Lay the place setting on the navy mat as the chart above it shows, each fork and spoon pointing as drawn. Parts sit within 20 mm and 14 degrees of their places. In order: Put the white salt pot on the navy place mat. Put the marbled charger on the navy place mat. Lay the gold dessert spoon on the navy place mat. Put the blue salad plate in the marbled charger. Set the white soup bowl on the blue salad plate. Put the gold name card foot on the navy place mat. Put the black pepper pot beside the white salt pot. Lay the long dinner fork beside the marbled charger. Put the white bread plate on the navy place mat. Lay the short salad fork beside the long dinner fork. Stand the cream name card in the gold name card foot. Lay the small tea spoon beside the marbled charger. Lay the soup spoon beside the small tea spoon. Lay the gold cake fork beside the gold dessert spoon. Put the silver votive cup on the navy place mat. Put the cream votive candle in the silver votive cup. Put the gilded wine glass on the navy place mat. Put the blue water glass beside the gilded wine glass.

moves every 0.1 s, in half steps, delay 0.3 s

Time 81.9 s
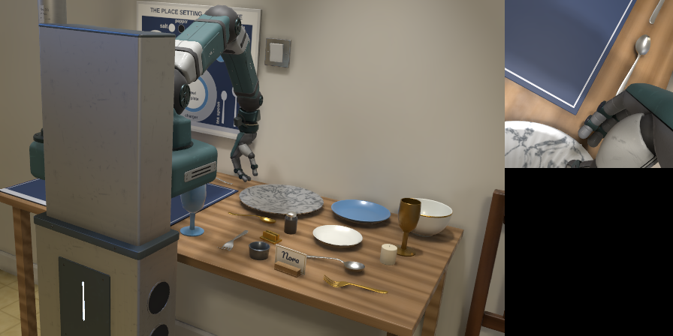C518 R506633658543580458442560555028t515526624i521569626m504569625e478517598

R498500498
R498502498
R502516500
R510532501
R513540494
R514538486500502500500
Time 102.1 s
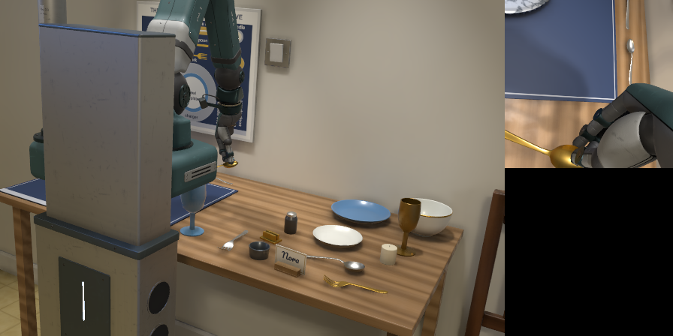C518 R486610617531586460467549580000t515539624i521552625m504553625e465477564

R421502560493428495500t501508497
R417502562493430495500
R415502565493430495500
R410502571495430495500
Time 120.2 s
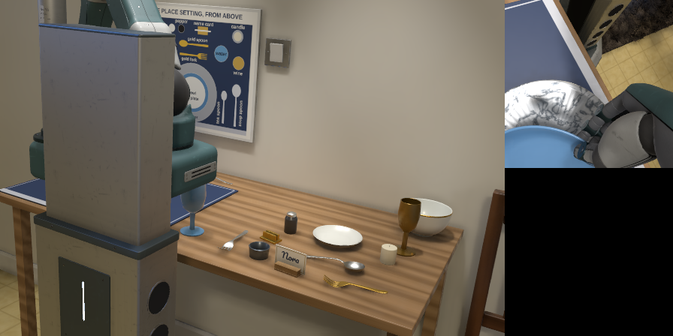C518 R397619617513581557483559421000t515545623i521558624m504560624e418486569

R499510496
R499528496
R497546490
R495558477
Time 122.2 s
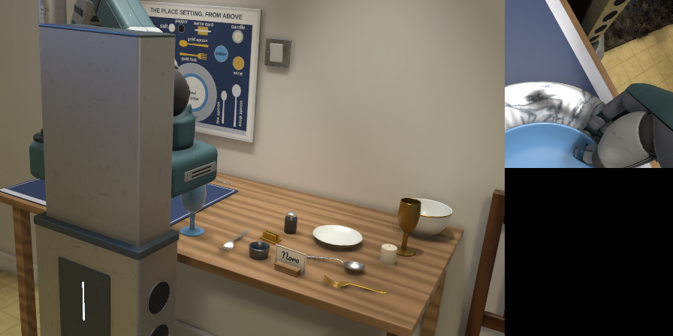C518 R396638611512581557483559421003t516543623i521562625m504561623e409497576

R498496484502496498500m500518502
R497486477502494498500m499517502
R497456479m499515502
R502424488
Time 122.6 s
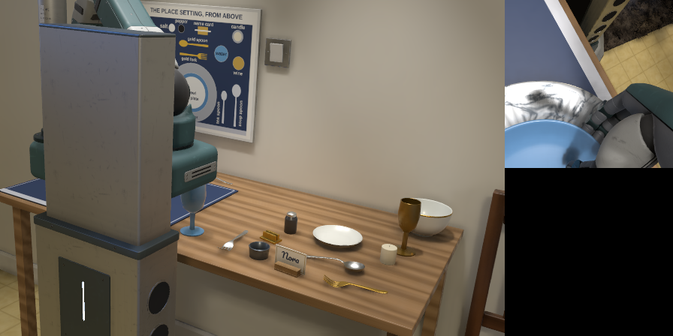C518 R395637611512581558483559421030t515525624i521570625m505570623e410496575

R522398501502504498500m500494501
R549390510501510496500m500486500
R582414519501518496500m500486500
R608448524500524498500
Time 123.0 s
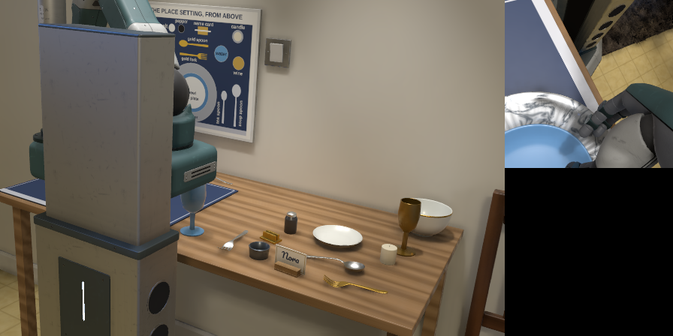C518 R396624608511581558484559421039t515524624i521570625m504585625e413488568

R616478523500528498500
R616494523500530498500
R612500521500528498500
R613502519500528498500
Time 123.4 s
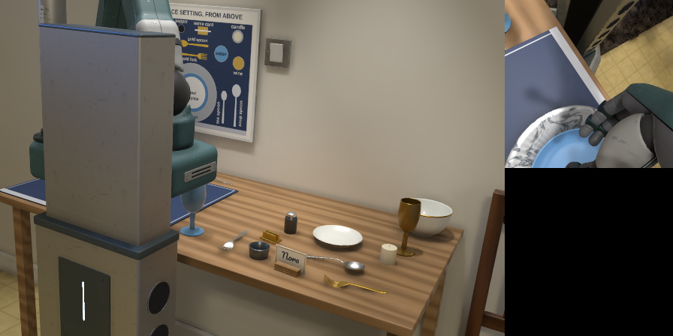C518 R415608613519581556474559424031t515524624i521570625m504570626e430476560

R613502517500528498500
R613502519500528498500
R613502519500526498500
R615502517500526498500
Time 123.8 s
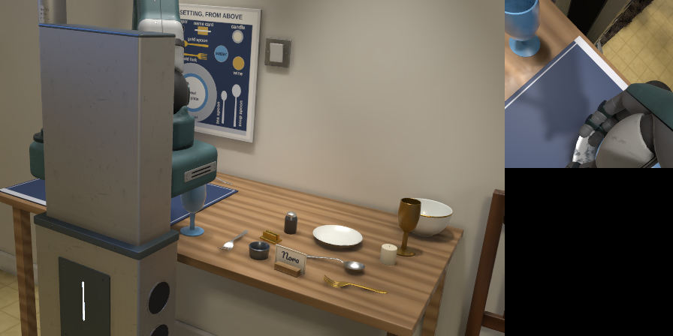C518 R440608617530581550458559431031t515524624i521570625m504570626e441475561

R617502515500526498500
R621502512500528498500
R626502510502528498500
R632502509502526498500
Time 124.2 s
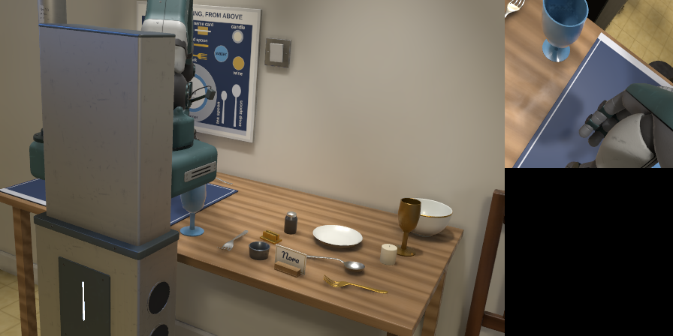C518 R469608622541581542445559441031t515524624i521570625m504570626e454476565

R634502506500526500500
R637502502500526500500
R638502494500524500500
R639502488502524498500
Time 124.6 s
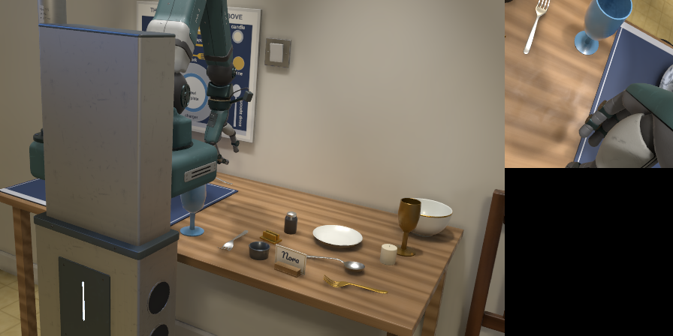C518 R493608624548581535435559452031t515524624i521570625m504570626e464478567

R639502484502524498500
R638502480500524500500
R637502474500522500500
R635502467502520498500
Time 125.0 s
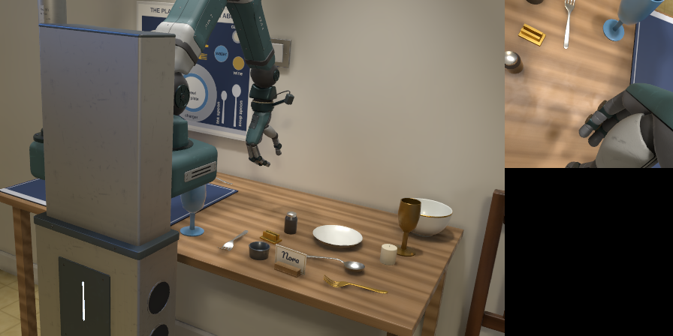C518 R523608623553580526428559464031t515524624i521570625m504570626e478483568

R634502461502520498500
R633502457502520500500
R630502450502520500500
R628502446502520498500
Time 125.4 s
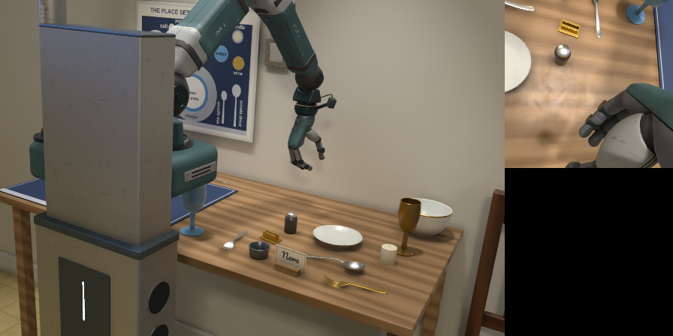C518 R553608617557580517423559476031t515524624i521570625m504570626e492490568

R625502442502520498500
R623504437502518500500
R616510434502516500500
R601520437502516498500
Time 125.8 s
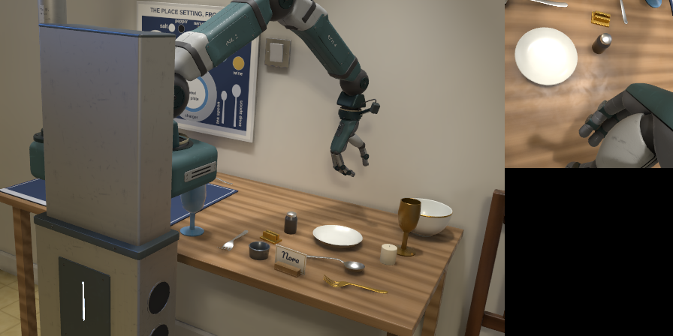C518 R585608605559580507420560489031t515524624i521570625m504570626e510503563

R569532453502512498500
R532540474
R507528491
R499510496
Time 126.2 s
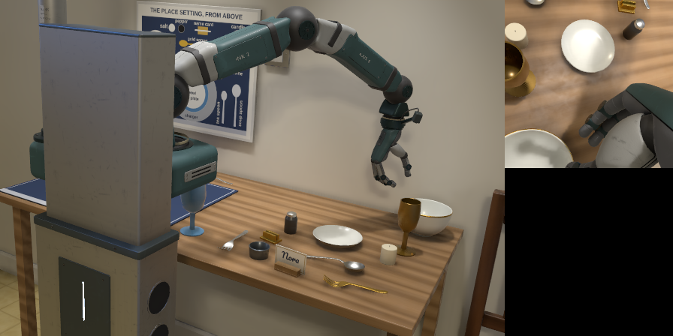C518 R606611594559580501420559497031t515524624i521570625m504570626e520515559

hold
hold
hold
hold
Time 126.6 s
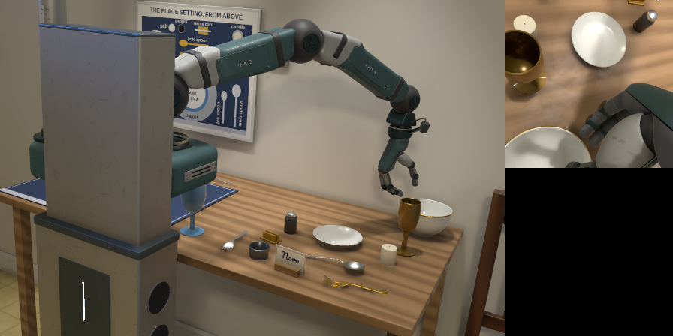C518 R609615592560580500420560498031t515524624i521570625m504570626e524522558

R494524497
R494550497
R494566497
R494568497
R494554497
R494536497
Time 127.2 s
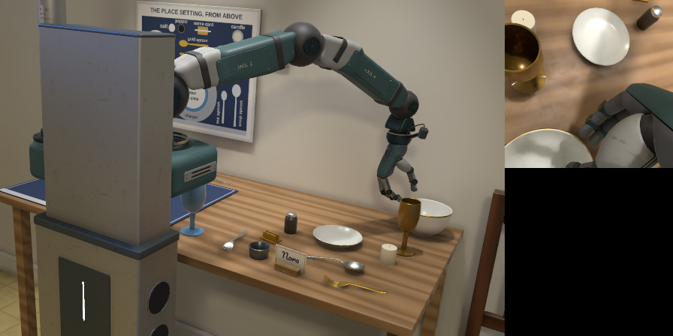C518 R609622592560580500420560498031t515524624i521570625m504570626e525527559

R495518495
hold
hold
hold
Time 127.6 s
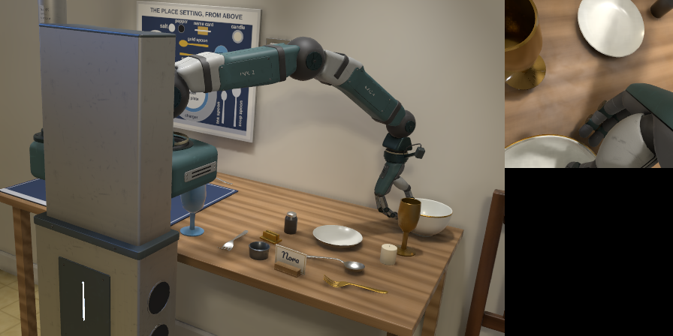C518 R608632592560580500420560498031t515524624i521570625m504570626e526532559

hold
Rt500503500i500495500m500494500
hold
Rt500503500i500495500m500494499
Rt500503500i500495500m500494499
Rt500503500i500495500m500495500
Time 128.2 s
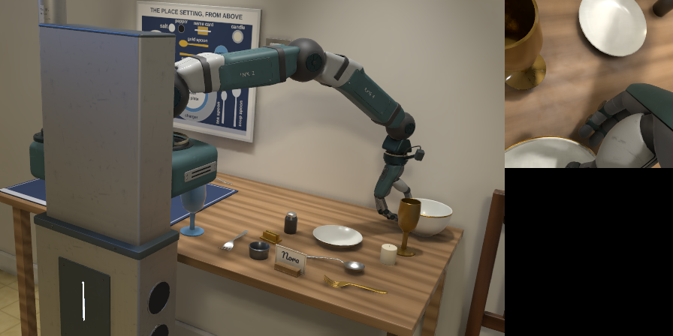C518 R608633592560580500420560498029t515524624i521569625m504569626e526532559

Rt500504500i500495500m500496500
Rt500504500i500495500m500495500
Rt500504500i500495500m500495500
Rt500504500i500494500m500495500
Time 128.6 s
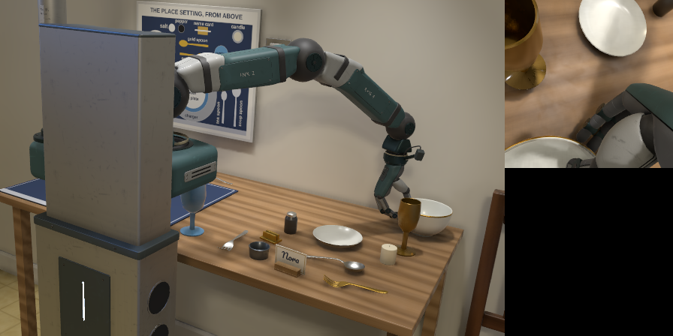C518 R608633592560580500420560498017t515529624i521561625m504560625e526532559

Rt500504500i500494500m500501500
Rt500504500i500494499
Rt500504500i500499499
Rt500505499i500494498m501497499
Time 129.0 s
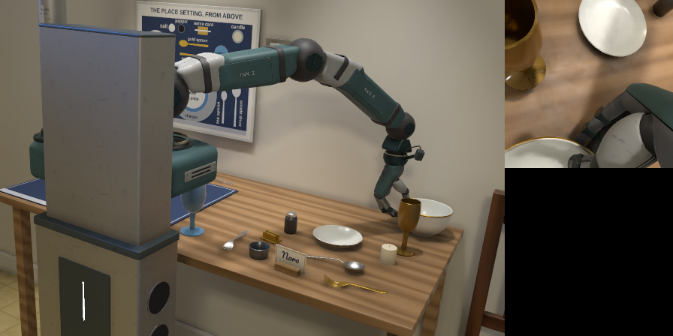C518 R608633592560580500420560498007t515533624i521555626m504555626e526532559

Rt501515494i499487495m501492497
Rt503524490i498481492m501490496
Rt503526488i498480490m500491496
R496496497
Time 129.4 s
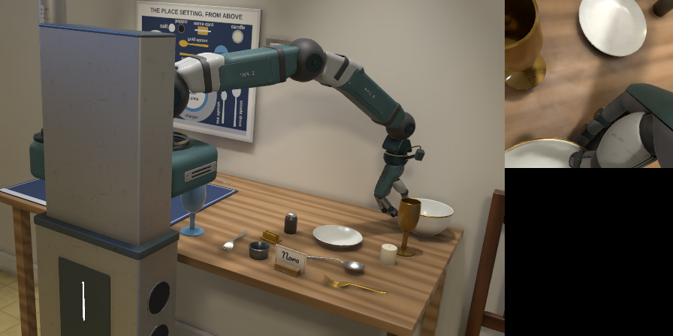C518 R608633592560580500420560498004t515536624i521554626m504556625e526532559

R496484497m500491496
R496468499i498481491
R490446501
R479428503502498498500
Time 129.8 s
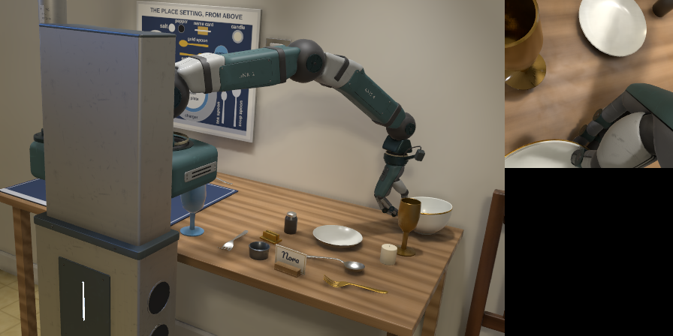C518 R609632592559580500420559498000t515538623i521552625m504554625e526532559

R450420516502494498500
R419422530502490500500
R396438537502486500500
R384458537502484500500
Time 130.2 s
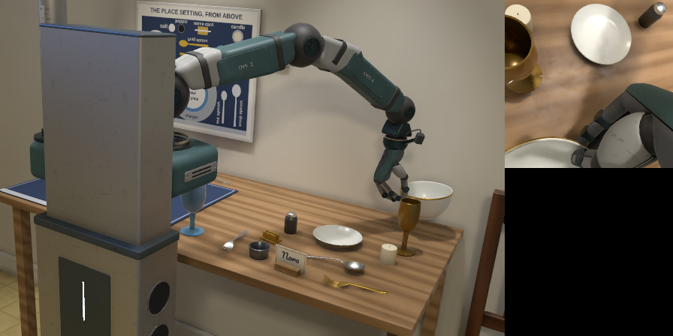C518 R606620593560580501420560497000t515538623i520552626m504553625e524524559

R378474536502482500500
R375484534502480500500
R371492528500480502500
R372496524500480502500
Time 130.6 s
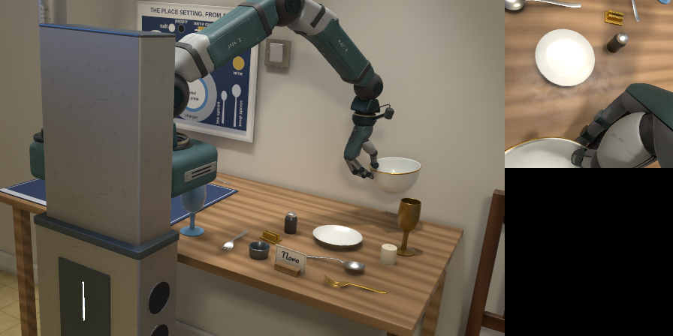C518 R580608603560580509421560487000t515538623i520552626m504553625e507498561

R372500520500478500500
R371500515500478500500
R371500511500478500500
R370500507500476500500
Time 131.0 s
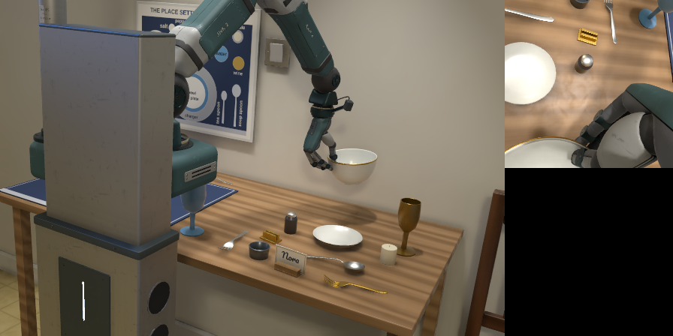C518 R556607609557580517423560476000t515538623i520552626m504553625e496489562

R369500501500474500500
R369500497500474500500
R372500493500472500500
R370500489500470500500
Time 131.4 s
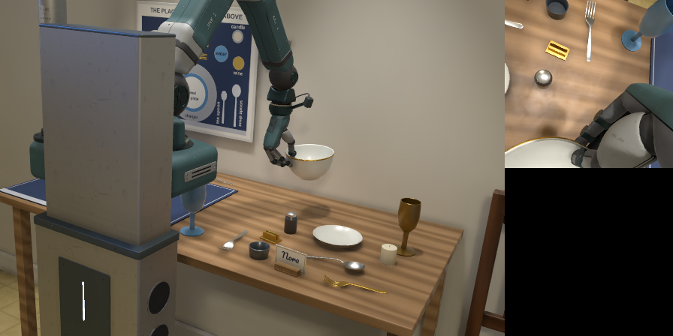C518 R524607612553580528430560461000t515538623i520552625m504553625e479479562

R371500485500468500500
R373502483500466500500
R379502482500464498500
R384500481500464498500
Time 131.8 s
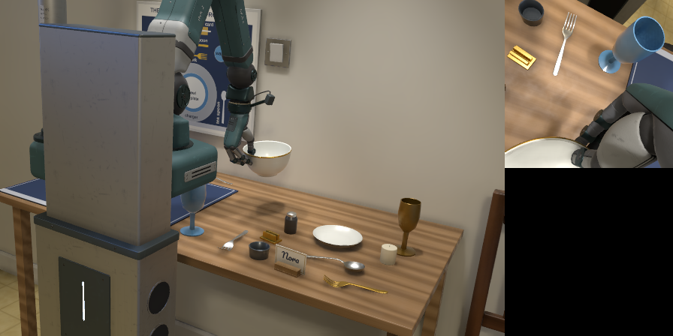C518 R500607610546581537438559449000t515538623i520552626m504553625e469475559

R389500483500464498500
R395500486500464498500
R398500491500464498500
R400500495502464498500
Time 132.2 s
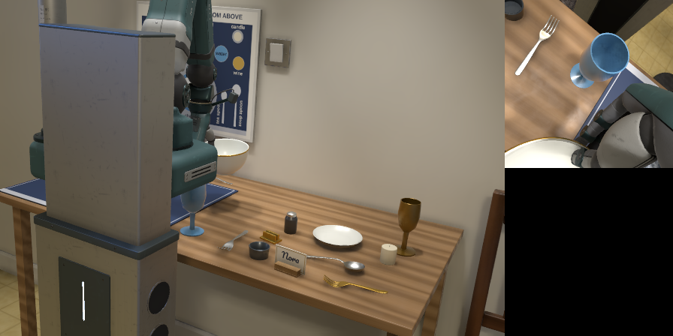C518 R473607607535581548453559434000t515538623i520552626m504553625e457472555

R399502499502464498500
R399502505502464498500
R394500510502464498500
R389500514502464498500
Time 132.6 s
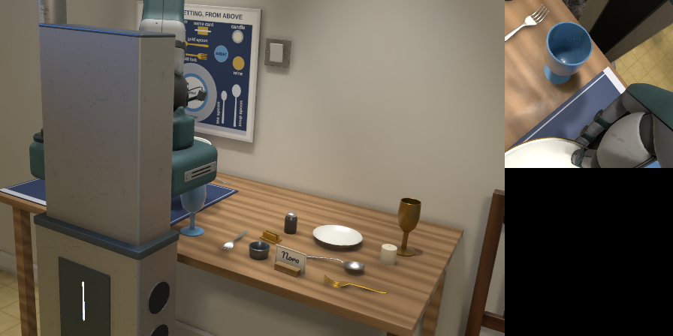C518 R448607606519581556474559424000t515538623i520552626m504553625e447470553

R381500517502464498500
R377504518502464498500
R379518518502468498500
R391532514502474498500
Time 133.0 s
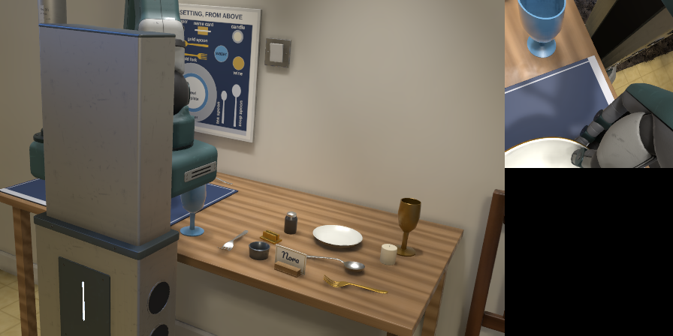C518 R424607609503581559495559419000t515538623i520552626m504553625e437472555

R428546509504484499500
R467548504504492499500
R492532501
R496512499
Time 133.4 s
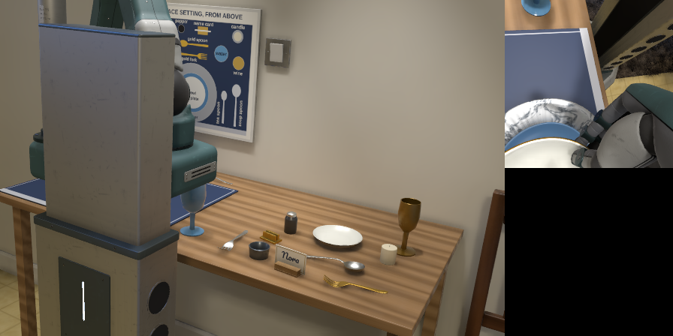C518 R403612612493581558509558419000t515538623i520552625m504553625e427477560

hold
hold
R500500498504500499500
hold
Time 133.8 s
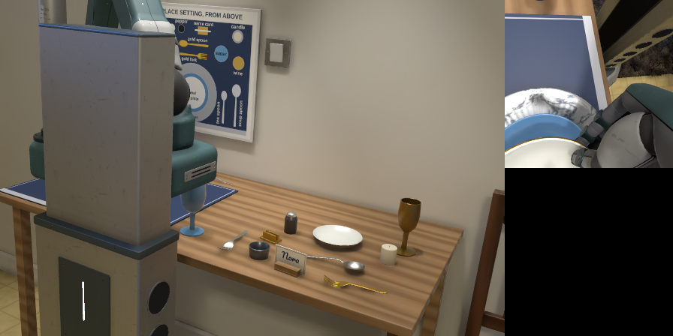C518 R401617612492581558511559420000t515538623i520552625m504553625e422481565

R501508492
R507524481504498499500
R507542479
R504552484
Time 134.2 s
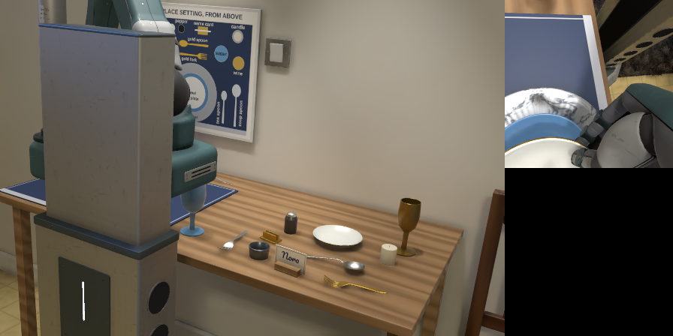C518 R401617612491581558511559420000t515538623i520552625m504553625e422481564

R501548492
R501534496
R501518496
R499506496t504523490m501491495
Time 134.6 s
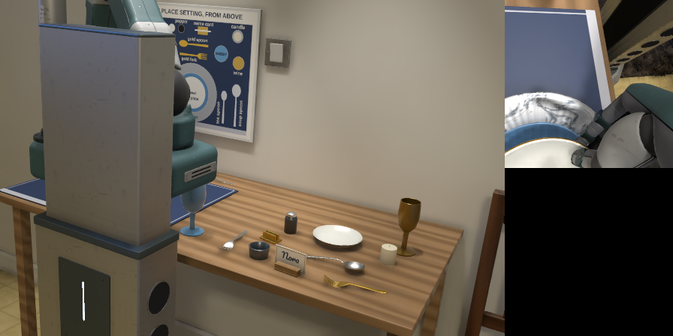C518 R403628609491580559511559420000t515538623i520552625m504553625e418487570

hold
hold
hold
R500502498501500496500t502512496i500490496m500496498
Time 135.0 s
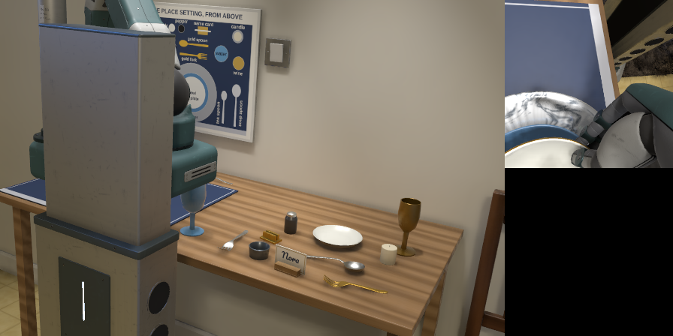C518 R403630609490580559511560420000t515538623i520552625m505553624e417488571

Rt499500500i500499500m499500500
R498502498502500498500t500498500i500502500m500502500
Rt500497500i500505500m500504500
Rt501491500i500514500m501511501
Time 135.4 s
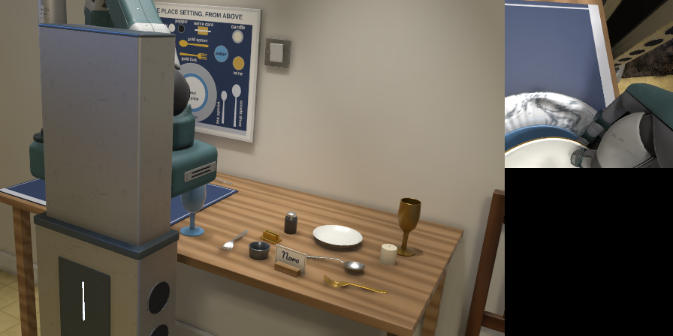C518 R403630609491581558511559420000t515537624i521552625m505553624e417488572

Rt501483500i500517500m500516501
Rt501483500i500514500m500513501
Rt500487499m500508500
Rt500499500
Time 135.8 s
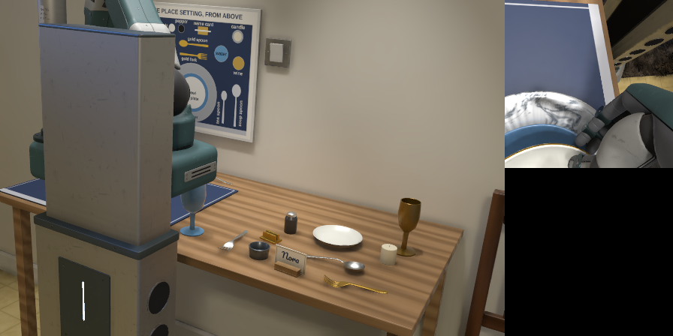C518 R403630609491581559511559420023t515526624i520564626m505564625e417488572

Rt500505500
hold
Rt500504500
hold
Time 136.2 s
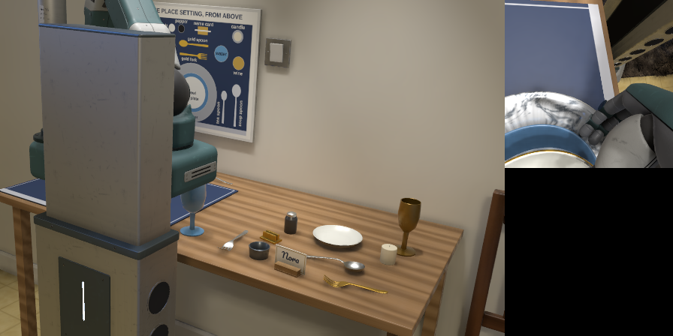C518 R403630609491581559511559420039t515518624i521572626m505572625e417488572

hold
R500494498
R501484496502498498500
R499470492
R499450492
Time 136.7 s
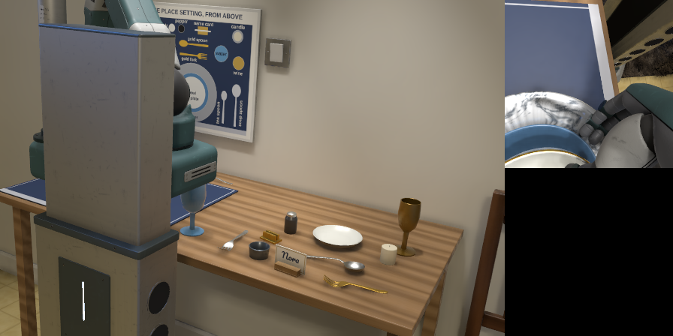C518 R403630609491581559511559420035t516522624i521572626m505572625e417488572

R506434483
R519426462
R532450444501498496500
R542498429501496496500
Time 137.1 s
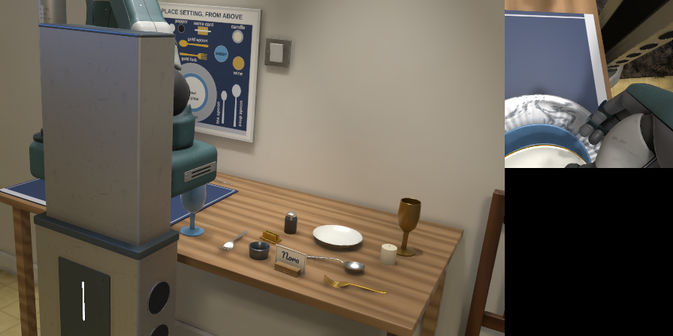C518 R403621608490580559512560421035t516522624i521572626m505572625e420483567

R536532438
R519540466
R506530489
R500516498502500498500
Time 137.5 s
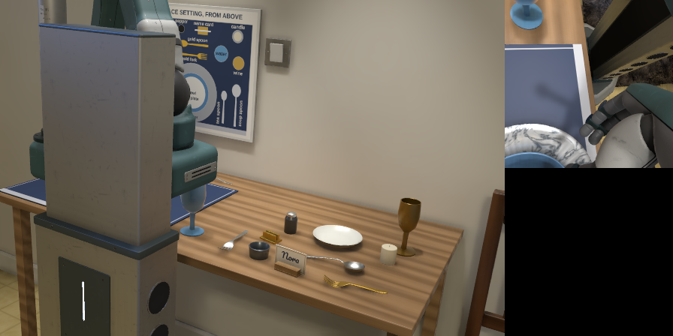C518 R411615595489581558513559421035t516522624i521572626m505572625e428475555

hold
hold
hold
B500500501
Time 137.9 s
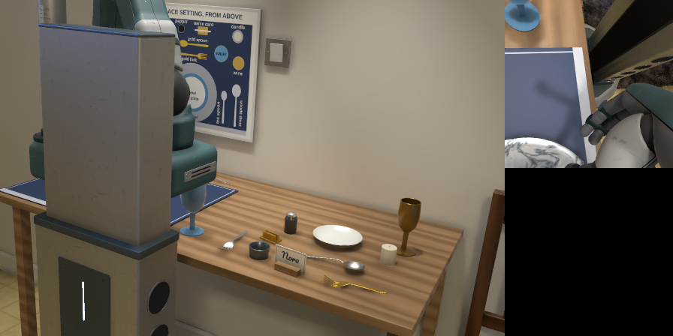C518 R412620593489580559513560421035t516522624i521572626m505572625e426477558

B500500505
B500500506
B498500504
B488500501
B473500500
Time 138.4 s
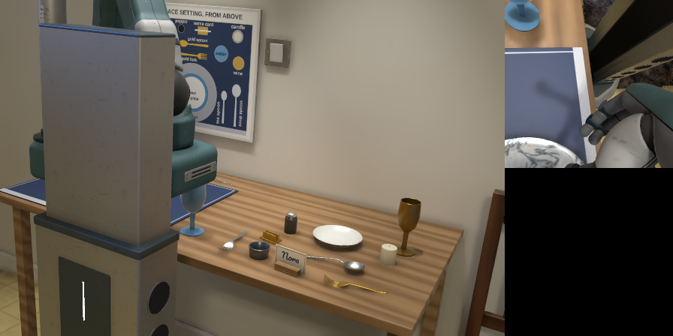C518 R412620593489580558514560421035t516522624i521572626m505572625e425477558

B461500500
B460500500
B471500500
B486500501
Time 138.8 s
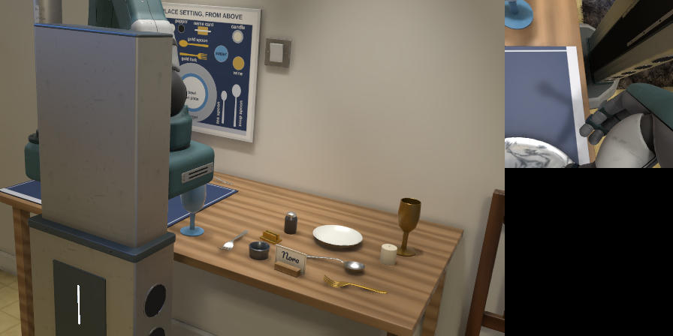C518 R409620588488581558514559421035t516522624i521572626m505572625e422477553

B489500509
B479500523
R495500491 B463499538
B451498550
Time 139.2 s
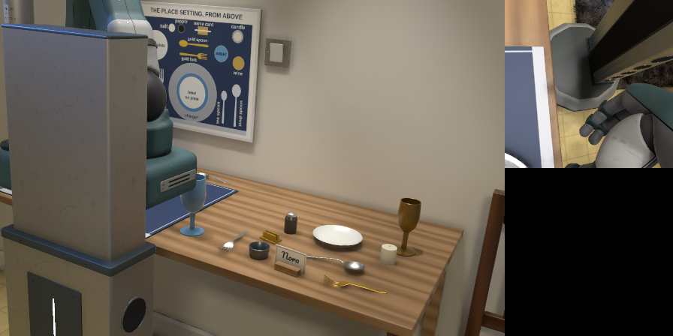C518 R402620576488580558514560421035t516522624i521572626m505572625e415477541

R495500493 B446497555
B445497551
B451498543
B463499534
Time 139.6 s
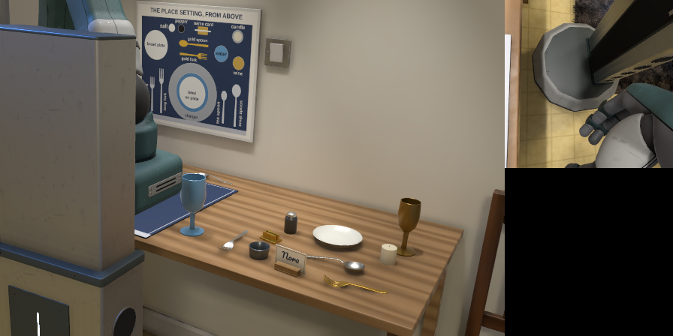C518 R387620560482580557523560423035t516522624i521572626m505572625e404477527

B478499523
R501504504
R502502502
hold
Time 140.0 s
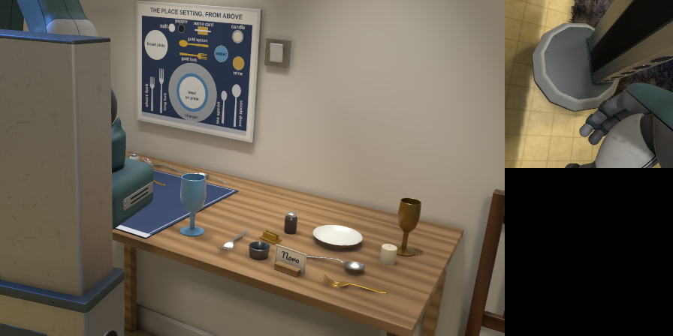C518 R369619533475580554533560427035t516522624i521572626m505572625e391477504

hold
hold
hold
hold
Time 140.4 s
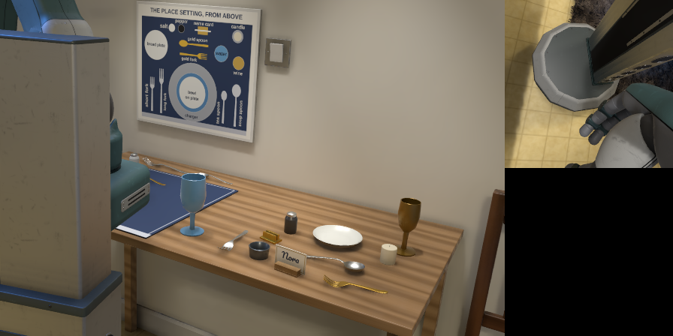C518 R368620532474580553534559427035t516522624i521572626m505572625e390477502

R500482498
R502460500502504498500
R508432513504518501500
R516414532506534503500
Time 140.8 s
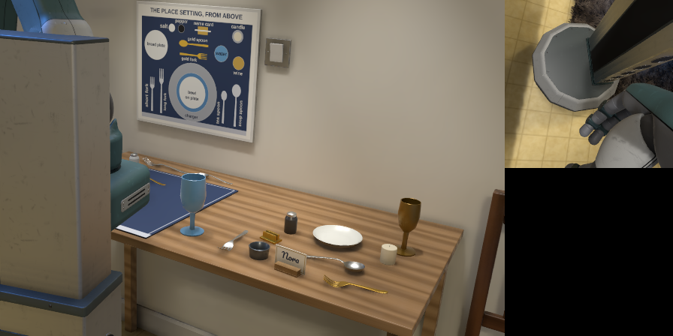C518 R368619532474580553534559427035t516522624i521572626m505572625e391476501

R529422554508554503500
R541444570507570505500
R548470577507578507500
R553488574507578507500
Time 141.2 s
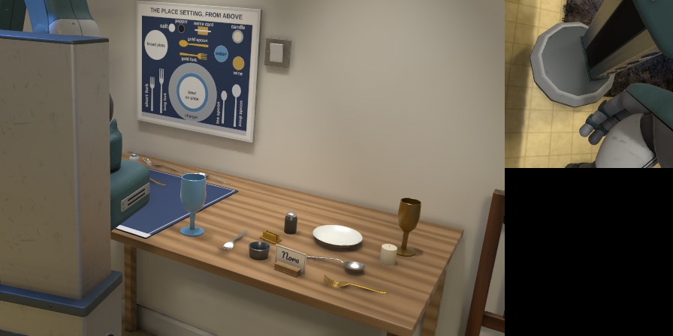C518 R370606536479579557523561424035t516522624i521572626m505572625e403470494

R558498568507578507500
R562500567509580509500
R564502563509580509500
R567502557509578509500
